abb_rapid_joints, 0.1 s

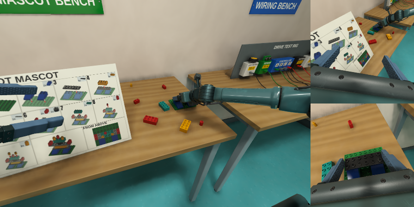R joints 94 61 -110 95 -144 35 70, 638 -352 45, 83 -1 -56, -2 -100 0, 95. L joints 45 46 -7 139 -102 81 0, 404 139 255, 61 -67 -42, -79 -54 -28, 110. Torso joints 249. Base. Camera 113 -27 415, 79 -25 -57, -30 -95 0
T_ROB_R: MoveAbsJ [93.6,61.4,-109.9,95.3,-144.2,35.2,70.0], vmax, fine, tool0;
T_ROB_R: g_MoveTo 94.6;
T_ROB_L: MoveAbsJ [44.7,46.0,-7.4,138.7,-102.4,81.1,-0.5], vmax, fine, tool0;
T_ROB_L: g_MoveTo 110.0;
Set_torso [249.3];
Set_base [0.0,0.0,0.0];

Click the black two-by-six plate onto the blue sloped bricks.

T_ROB_R: MoveAbsJ [92.8,61.2,-109.7,94.9,-145.0,34.8,70.6], vmax, fine, tool0;
T_ROB_R: g_MoveTo 84.7;
T_ROB_L: MoveAbsJ [44.8,45.9,-7.6,138.6,-102.5,81.1,-0.5], vmax, fine, tool0;
Set_base [0.1,-0.2,0.0];
